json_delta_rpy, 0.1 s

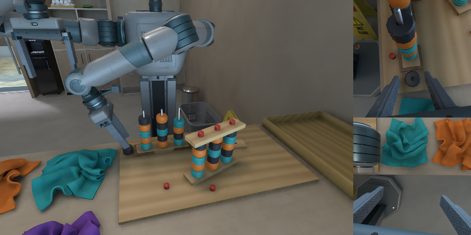R 434 -358 312, 0 0 -100, 0 -100 0, 128. L 507 -139 75, -6 41 -91, 99 14 0, 56. Base. Camera 1102 -14 495, -87 10 -48, 11 99 2

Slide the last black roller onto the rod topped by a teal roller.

{"left": {"position": {"x": -0.3, "y": 1.2, "z": -8.9}}}
